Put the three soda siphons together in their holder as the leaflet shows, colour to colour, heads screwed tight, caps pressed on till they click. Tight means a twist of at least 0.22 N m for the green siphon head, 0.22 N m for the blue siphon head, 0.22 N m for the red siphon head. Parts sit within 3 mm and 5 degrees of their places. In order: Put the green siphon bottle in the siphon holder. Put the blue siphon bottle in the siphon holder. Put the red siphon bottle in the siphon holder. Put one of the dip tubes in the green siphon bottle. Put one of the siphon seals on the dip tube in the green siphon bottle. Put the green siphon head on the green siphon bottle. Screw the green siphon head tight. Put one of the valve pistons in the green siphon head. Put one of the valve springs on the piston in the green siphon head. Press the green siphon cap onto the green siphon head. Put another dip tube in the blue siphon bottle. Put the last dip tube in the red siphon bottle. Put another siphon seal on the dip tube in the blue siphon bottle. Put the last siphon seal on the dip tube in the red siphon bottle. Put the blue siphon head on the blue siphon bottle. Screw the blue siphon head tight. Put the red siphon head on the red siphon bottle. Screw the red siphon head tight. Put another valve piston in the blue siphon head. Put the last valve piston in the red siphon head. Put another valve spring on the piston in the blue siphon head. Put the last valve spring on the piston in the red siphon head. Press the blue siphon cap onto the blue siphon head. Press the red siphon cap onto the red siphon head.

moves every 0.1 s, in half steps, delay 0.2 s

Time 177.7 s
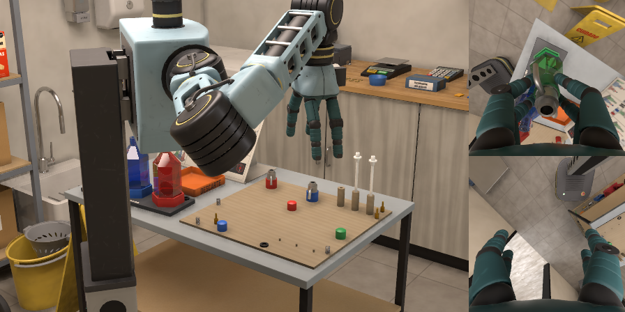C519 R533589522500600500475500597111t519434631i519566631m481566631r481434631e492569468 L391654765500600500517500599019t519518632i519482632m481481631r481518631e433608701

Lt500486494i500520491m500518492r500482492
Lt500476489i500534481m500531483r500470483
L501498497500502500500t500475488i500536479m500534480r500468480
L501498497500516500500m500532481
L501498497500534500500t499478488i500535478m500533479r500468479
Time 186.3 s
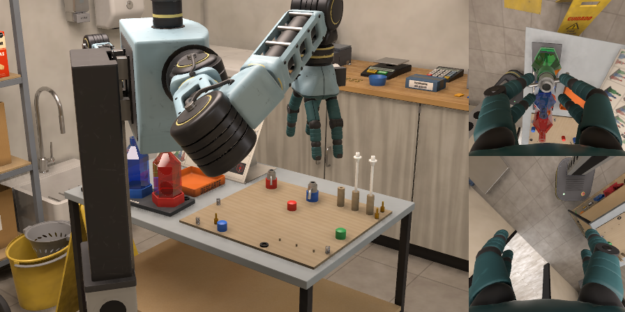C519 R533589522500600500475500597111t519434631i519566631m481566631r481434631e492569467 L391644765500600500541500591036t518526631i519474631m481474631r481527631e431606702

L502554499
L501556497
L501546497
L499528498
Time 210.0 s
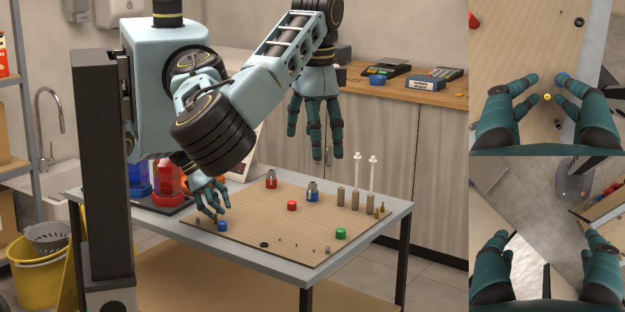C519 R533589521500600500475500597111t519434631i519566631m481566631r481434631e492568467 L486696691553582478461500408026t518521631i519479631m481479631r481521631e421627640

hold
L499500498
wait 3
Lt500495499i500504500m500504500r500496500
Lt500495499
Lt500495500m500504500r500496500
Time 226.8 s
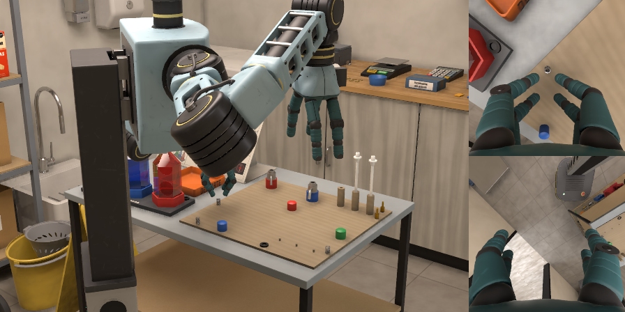C519 R533589522500600500475500597111t519434631i519566631m481566631r481434631e492569467 L485693721499600509599500513022t518519631i519481631m481481631r481519631e433632661

L499530503
L499536503
L499536503
L499532503
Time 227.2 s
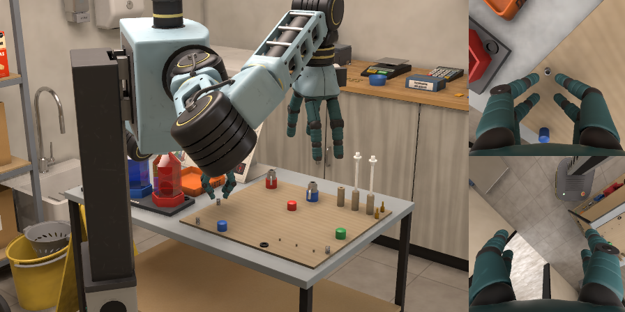C519 R533589522500600500475500597111t519434631i519566631m481566631r481434631e492569467 L485696721499600509599500513022t518519631i519481631m481481631r481519631e434633661

L498526501
L500518500
L500512500
hold
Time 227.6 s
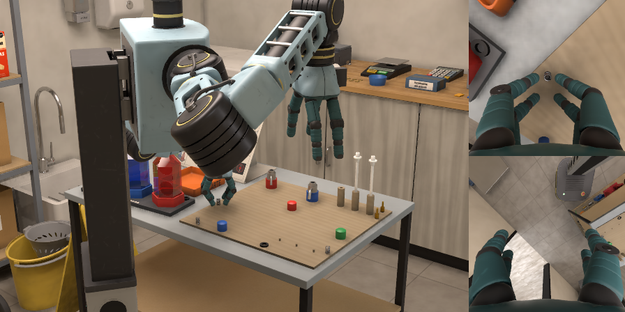C519 R533589522500600500475500597111t519434631i519566631m481566631r481434631e492569467 L485702722499600509599500513022t518519631i519481631m481481631r481519631e435633661

hold
hold
Lt500495500i500506500m500506500r500494500
hold
Lt500495500m500506500r500494500
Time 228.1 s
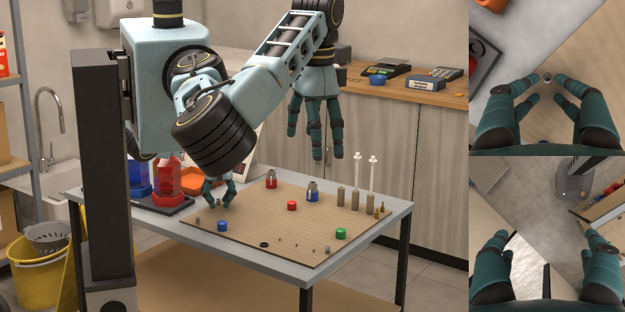C519 R533589522500600500475500597111t519434631i519566631m481566631r481434631e492569467 L485703722499600509599500513022t518519631i519481631m481481631r481519631e436633661

Lt500495500i500506500m500506500r500494500
Lt500495500i500506500m500506500r500494500
Lt500497500i500506500m500506500r500494500
Lt500500499i500500499m500506500r500494500
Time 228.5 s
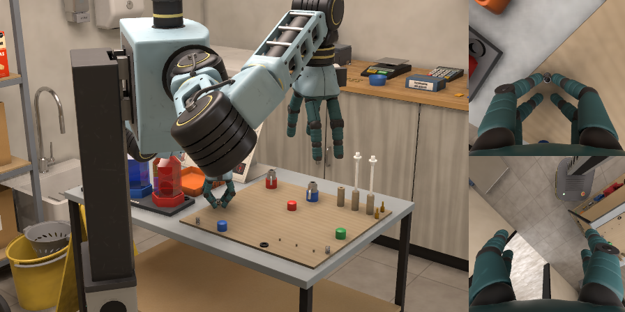C519 R533589522500600500475500597111t519434631i519566631m481566631r481434631e492569467 L485703722499600509599500513010t518513631i519487632m481488631r481512631e436633661

Lt500497499i500505498m500503499r500498499
Lt500493498i500510496m500506497r500494497
Lt500490496i500514494m500510494r500490494
Li500514494
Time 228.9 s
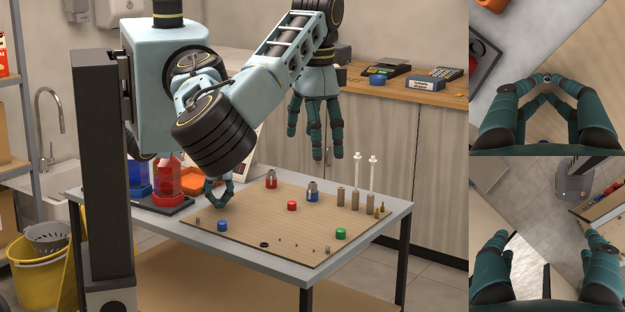C519 R533589521500600500475500597111t519434631i519566631m481566631r481434631e492569467 L485703722499600509599500513008t518513631i519488632m481493631r481507631e436633661

L497494499
L498486501t500492497
L496474501
L493460505
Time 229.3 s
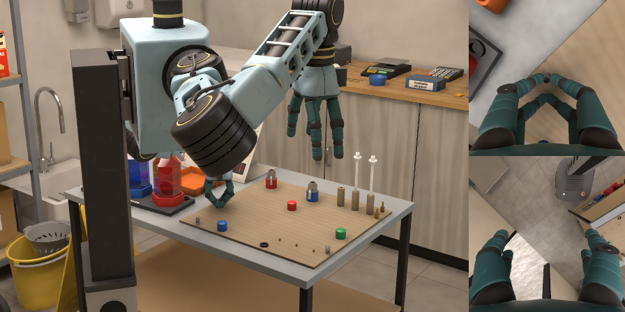C519 R533589522500600500475500597111t519434631i519566631m481566631r481434631e492569467 L485702722499600509599500513006t518511631i519489632m481494630r481506630e435633661

L482442510
L473424520e472488512
L460410531e466484518
L447400537e464482525
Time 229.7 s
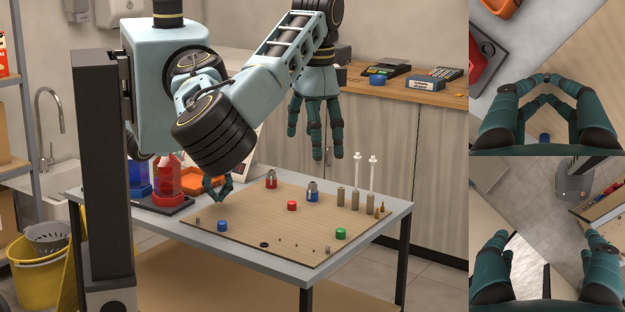C519 R533589522500600500475500597111t519434631i519566631m481566631r481434631e492569467 L483695723499600509599500513006t518511631i519489632m481494630r481506630e433632661

L439392543e465480527
L433388545e468478528
L429388546e469476532
L425392545e471476533
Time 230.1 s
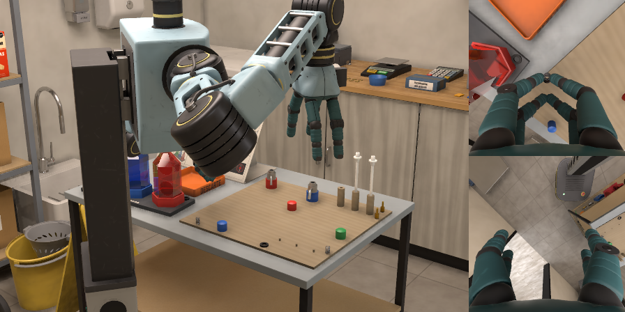C519 R533589522500600500475500597111t519434631i519566631m481566631r481434631e492569467 L475678729499600509599500513006t518511631i519489632m481494630r481506630e427629665

L417398546e466472535
L410408546e448456539
L400420548e425434539
L390434549e414420532
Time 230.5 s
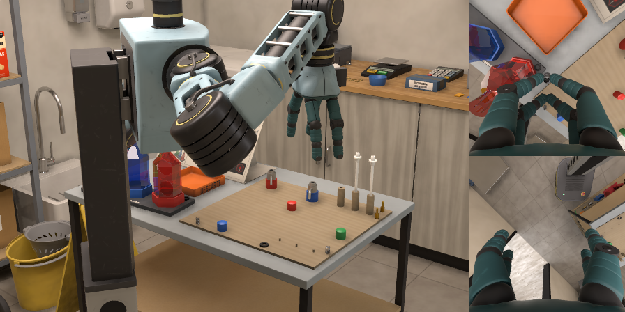C519 R533589522500600500475500597111t519434631i519566631m481566631r481434631e492569467 L462661736499600509599499512006t518511631i519489632m481494630r481506630e421624670

L383446547e426428519
L378454545e448444508
L374460540e462460501
L370464535e470466498
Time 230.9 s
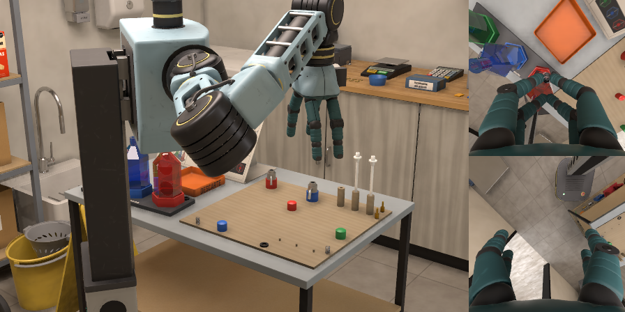C519 R533589522500600500475500597111t519434631i519566631m481566631r481434631e492569467 L444650745499600508599500512006t518511631i519489632m481494630r481506630e409613675

L368466529e471466497
L367464525e476470498
L367466519e481474500
L367466515
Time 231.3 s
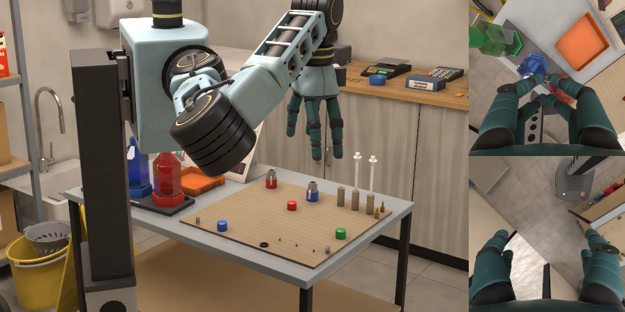C519 R533589522500600500475500597111t519434631i519566631m481566631r481434631e492569467 L423644751500600508599499512006t518511631i519489632m481494630r481506630e404607675

L378470509
L392474506
L420480501
L447486500
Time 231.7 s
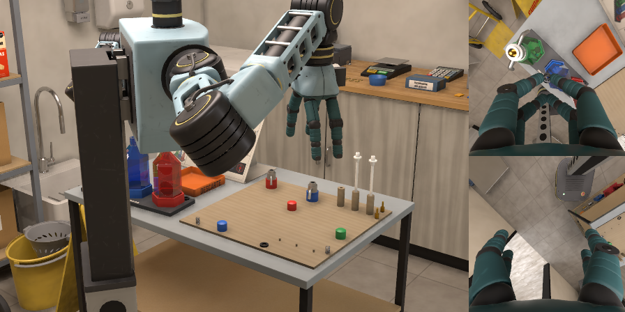C519 R533589522500600500475500597111t519434631i519566631m481566631r481434631e492569467 L402638754500600508599499512006t518511631i519489632m481494630r481506630e401602675

L470492500
L485496501
L494498500
L497500499
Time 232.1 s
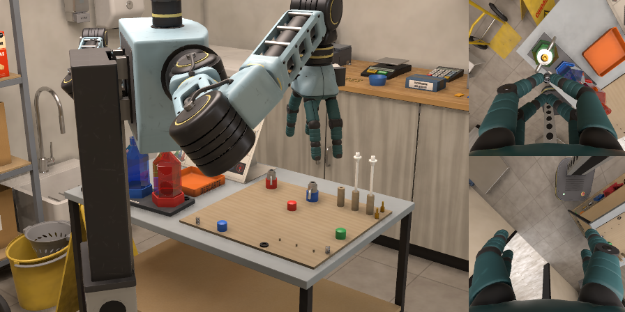C519 R533589522500600500475500597111t519434631i519566631m481566631r481434631e492569467 L393636754499600509599500512006t518511631i519489632m481494630r481506630e400600676

hold
hold
hold
hold
hold
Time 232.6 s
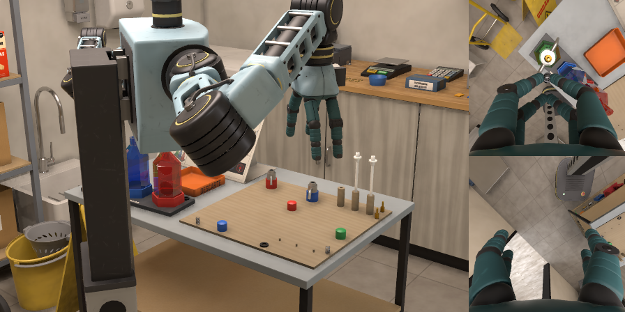C519 R533589522500600500475500597111t519434631i519566631m481566631r481434631e492569467 L392636754499600509599500513006t518511631i519489632m481494630r481506630e400600676

hold
L504498499
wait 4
L501500504
L501502508
L499504515
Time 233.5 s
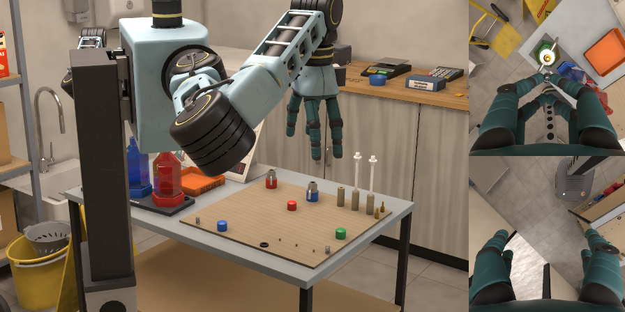C519 R533589522500600500475500597111t519434631i519566631m481566631r481434631e492569467 L392636754499600509599500513006t518511631i519489632m481494630r481506630e400600676

L499506522
L498506526
L498508526503500501500
L498508520
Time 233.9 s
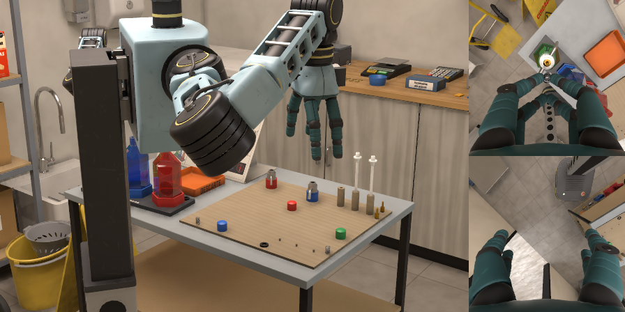C519 R533589522500600500475500597111t519434631i519566631m481566631r481434631e492569467 L392637757499600508599500512006t518511631i519489632m481494630r481506630e401599679

L500508513
L500506506
L501504502
hold
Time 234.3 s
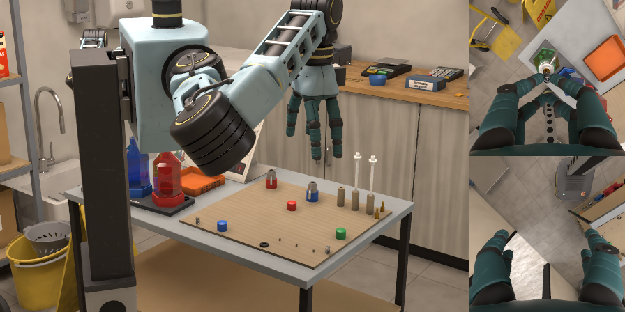C519 R533589522500600500475500597111t519434631i519566631m481566631r481434631e492569467 L392638760499600509599500513006t518511631i519489632m481494630r481506630e402599681

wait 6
L500500500
hold
L500502500
L500504500
L500506500
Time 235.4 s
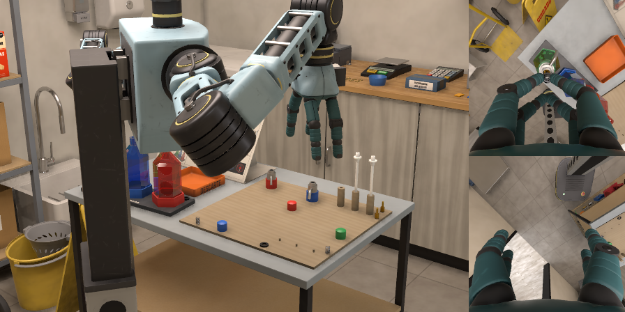C519 R533589522500600500475500597111t519434631i519566631m481566631r481434631e492569467 L392639760498600510599500513006t518511631i519489632m481494630r481506630e402599681

L499508498
L499510498
L499510498
L500508500
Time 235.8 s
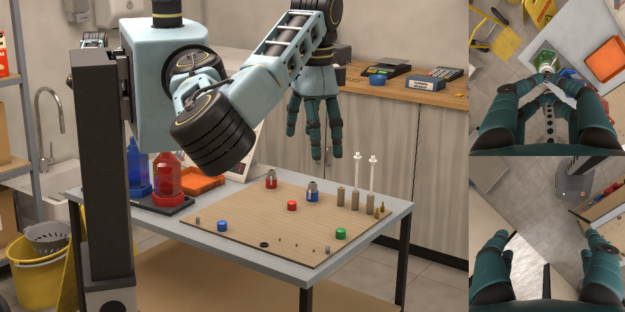C519 R533589522500600500475500597111t519434631i519566631m481566631r481434631e492569467 L391640760498600510599500512006t518511631i519489632m481494630r481506630e402599681

L502506499t500493498i500515494
L502504499
L502504499
hold
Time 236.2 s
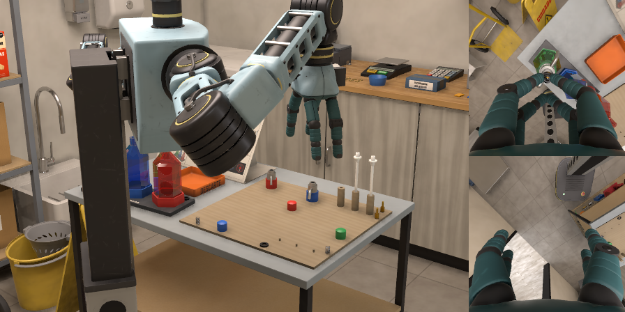C519 R533589522500600500475500597111t519434631i519566631m481566631r481434631e492569467 L391642760498600510599500513006t518512631i519489631m481494630r481506630e402600681

L502502499
L502504499
L500506500
L500508500
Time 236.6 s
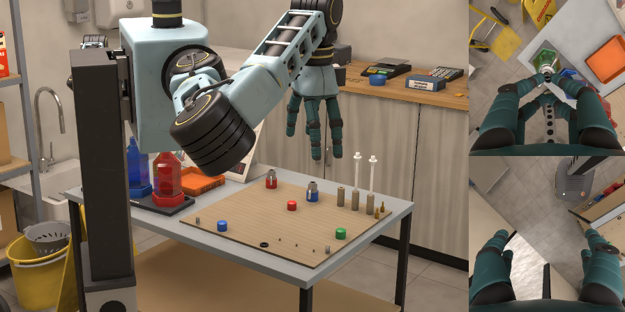C519 R533589522500600500475500597111t519434631i519566631m481566631r481434631e492569467 L392642760498600510599500513006t518512632i519490631m481494630r481506630e402600680

L499508498
L501506497
hold
L502500499
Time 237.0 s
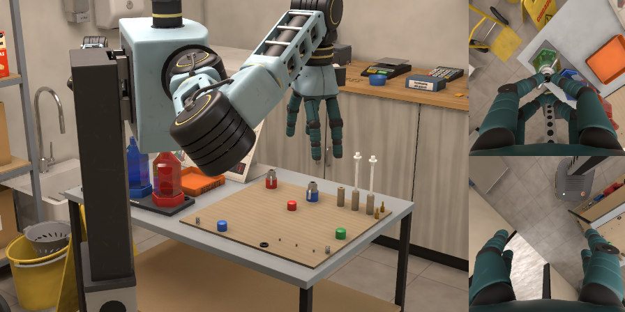C519 R533589522500600500475500597111t519434631i519566631m481566631r481434631e492569467 L391644760498600510599500512006t518512632i519490631m481494630r481506630e403600680

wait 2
Lt500496498i500507497m500504498r500496498
Lt500499500i500499500m500499500r500499500
Lt500502500i500498500m500498500r500502500
Lt500504500i500496500m500496500r500504500
Lt500510499i500490499m500489500r500512500
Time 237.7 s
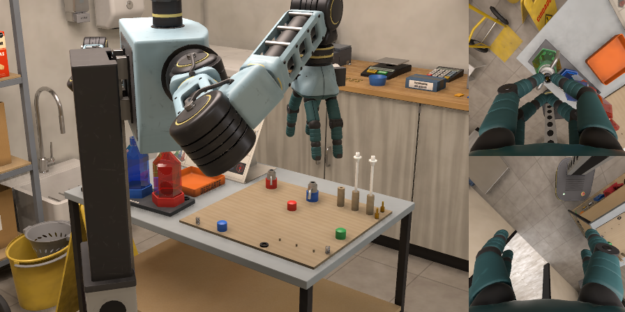C519 R533589522500600500475500597111t519434631i519566631m481566631r481434631e492569467 L391644760498600510599500513009t518513632i519488632m481493630r481507630e403600680

Lt500516499i500484499m500481501r500519501
Lt500512500r500517501
Lt500506500i500492500
Lm500495500
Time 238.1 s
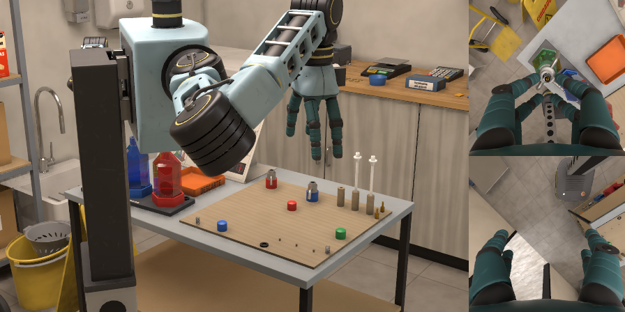C519 R533589522500600500475500597111t519434631i519566631m481566631r481434631e492569467 L391644760498600510599500512032t518525631i519477631m481480631r481520631e403600680

hold
L500494500
L502486499m500499500r500501500
L508476497
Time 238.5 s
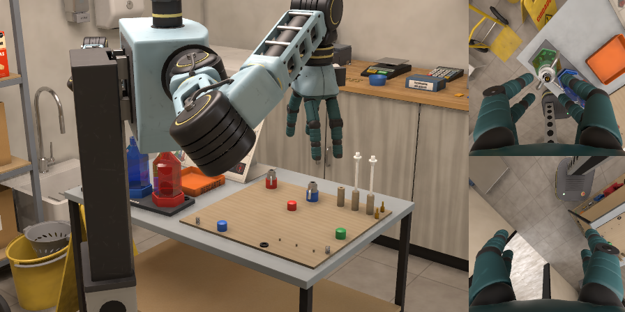C519 R533589522500600500475500597111t519434631i519566631m481566631r481434631e492569467 L391644760498600510599500513040t518528631i519472631m481473631r481527631e403600680

L518468492500504500500
L535466486500510500500
L558472478500518500500
L581484470500524500500e496514476
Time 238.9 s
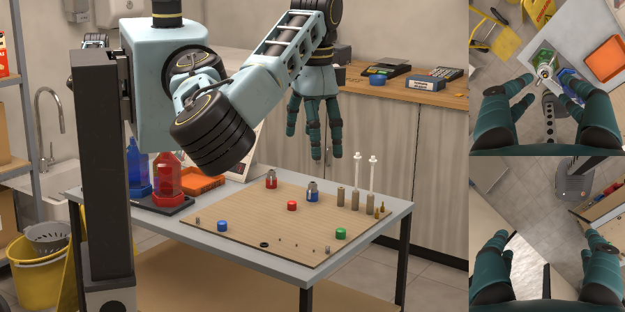C519 R533589522500600500475500597111t519434631i519566631m481566631r481434631e492569467 L393640760498600510599500511040t518528631i519472631m481472631r481528631e402600680

L601502462497528499500e498520471
L614516456497532499500
L620524454497534499500
L620526454499536498500
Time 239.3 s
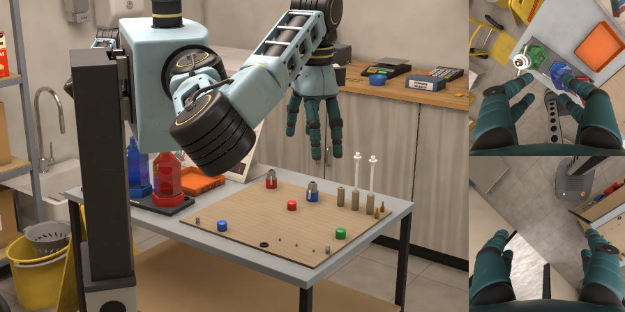C519 R533589522500600500475500597111t519434631i519566631m481566631r481434631e492569467 L408638754499600510600501496040t518528631i519472631m481472631r481528631e402603675

L619526452499536498500
L618526450499536496500
L618526450497534497500
L618526450497534497500
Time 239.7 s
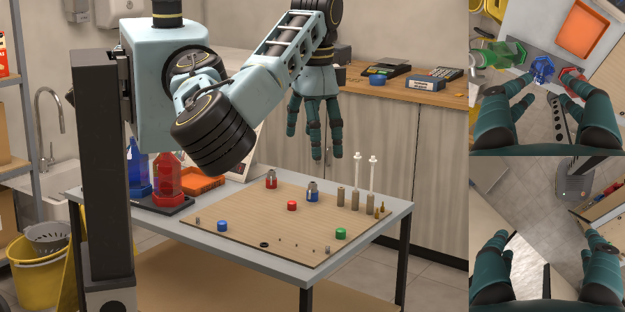C519 R533589522500600500475500597111t519434631i519566631m481566631r481434631e492569467 L428642746501599510597502476040t518528631i519472631m481472631r481528631e403608671

L618528450497536499500e511514500
L618528448499536498500e511512502
L617530446499536498500e513510508
L615530447499536498500e517512513
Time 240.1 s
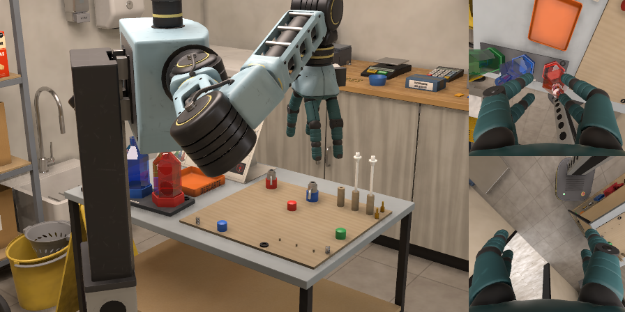C519 R533589522500600500475500597111t519434631i519566631m481566631r481434631e492569467 L447647737503600509590501457040t518528631i519472631m481472631r481528631e405611670

L614534445499536498500e522514520
L612536446499534498500e524514526
L612538446499534496500
L612538446499534496500
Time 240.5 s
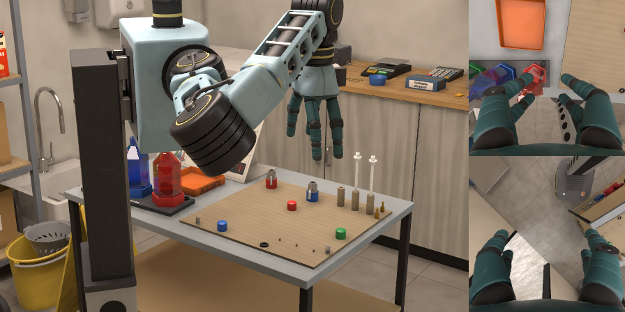C519 R533589522500600500475500597111t519434631i519566631m481566631r481434631e492569467 L466652728504600508580501440040t518528631i519472631m481472631r481528631e408613673

L612540444497536499500
L611540442497536499500
L609540443499534498500
L609540443499534498500
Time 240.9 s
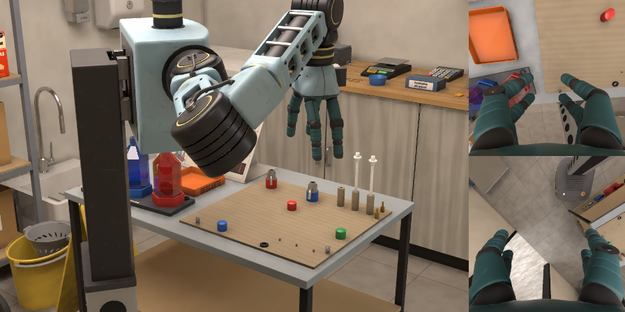C519 R533589522500600500475500597111t519434631i519566631m481566631r481434631e492569467 L484659719506600506566501425040t518528631i519472631m481472631r481528631e415615679

L609540441499534498500
L608540439499536498500e570514541
L608540439499534498500
L608540439499534498500
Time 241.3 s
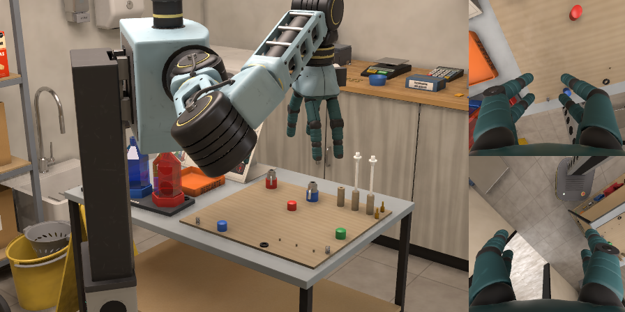C519 R533589522500600500475500597111t519434631i519566631m481566631r481434631e492569467 L500665710506600505553501415040t518528631i519472631m481472631r481528631e422618685

L608538439499534498500
L607538437499536496500
L607538435499536496500
L606540433499534496500
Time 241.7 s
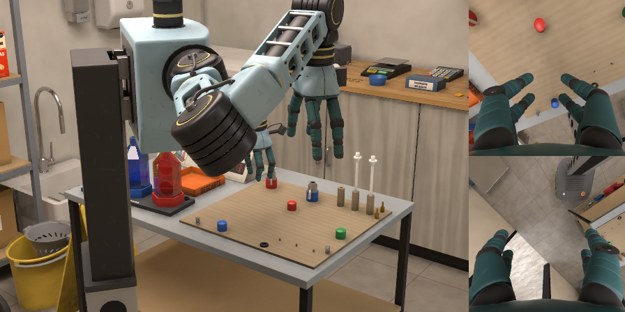C519 R533589522500600500475500597111t519434631i519566631m481566631r481434631e492569467 L520672698507600503533501406040t518528631i519472631m481472631r481528631e440622690

L606540433499534498500
L606540433499534498500
L605540431499536498500
L603540432499536498500
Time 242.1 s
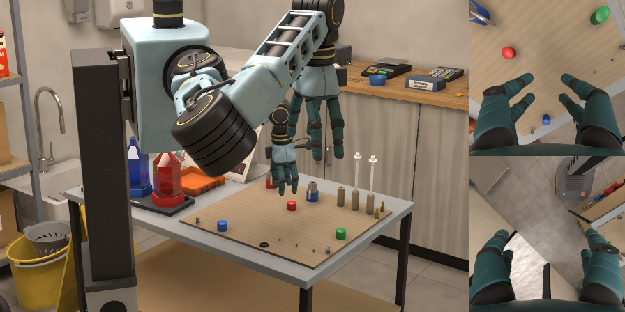C519 R533589522500600500475500597111t519434631i519566631m481566631r481434631e492569467 L538679687508600501514500401040t518528631i519472631m481472631r481528631e457626687

L603540430501534497500
L598538434501532497500
L589534439501530496500
L571526450499524496500
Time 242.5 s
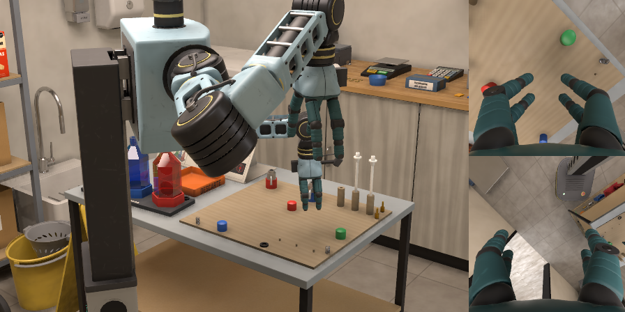C519 R533589521500600500475500597111t519434631i519566631m481566631r481434631e492569467 L555686675507600500495500400040t518528631i519472631m481472631r481528631e474627680

L551518463499518498500
L531512479501512497500
L516508490
hold
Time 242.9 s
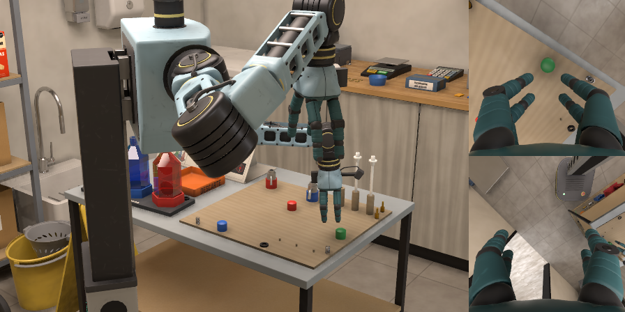C519 R533589521500600500475500597111t519434631i519566631m481566631r481434631e492569467 L565690668508600499483500401040t518528631i519472631m481472631r481528631e485625674

hold
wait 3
L496498501
L494498502
hold
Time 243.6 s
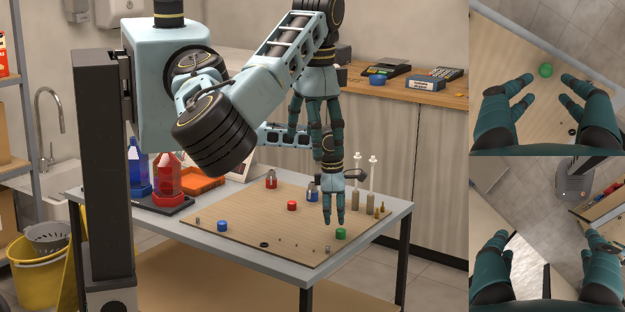C519 R533589521500600500475500597111t519434631i519566631m481566631r481434631e492569467 L566691667509600499482501402040t518528631i519472631m481472631r481528631e485625674

hold
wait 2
L498504501
L499512503498500501500
L497522503
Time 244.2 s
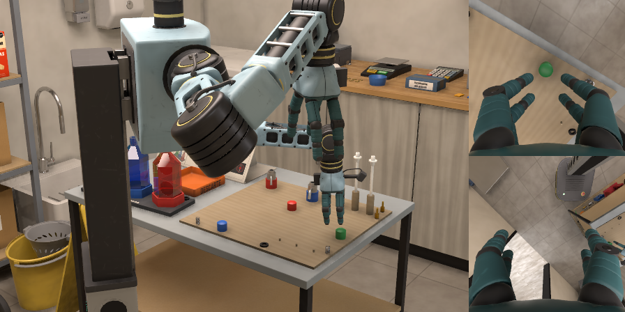C519 R533589521500600500475500597111t519434631i519566631m481566631r481434631e492569467 L566691668509600499482501402040t518528631i519472631m481472631r481528631e485625674

L498530505
L498534505
L498536505
L497532503
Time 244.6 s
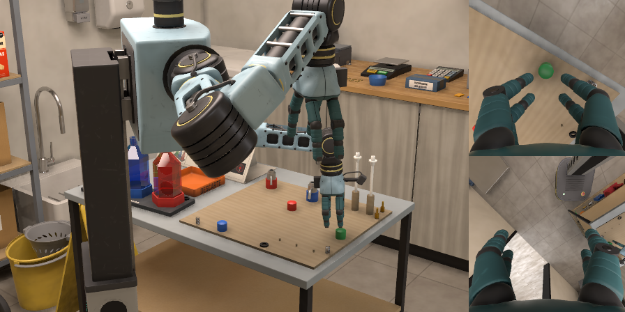C519 R533589521500600500475500597111t519434631i519566631m481566631r481434631e492569467 L566695668508600498482500402040t518528631i519472631m481472631r481528631e486625673

L498528501
L498524501
L498520501
L496514501
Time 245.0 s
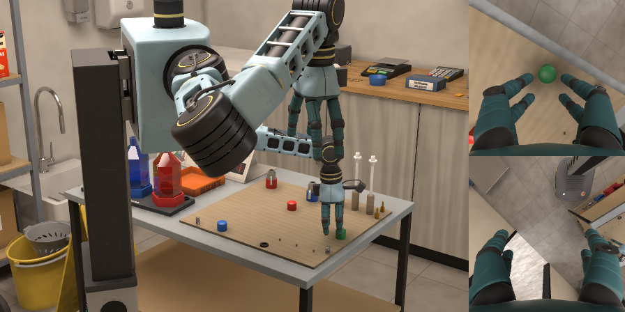C519 R533589521500600500475500597111t519434631i519566631m481566631r481434631e492569467 L566700668508600498482500402040t518528631i519472631m481472631r481528631e487625671

L496510501
hold
hold
hold
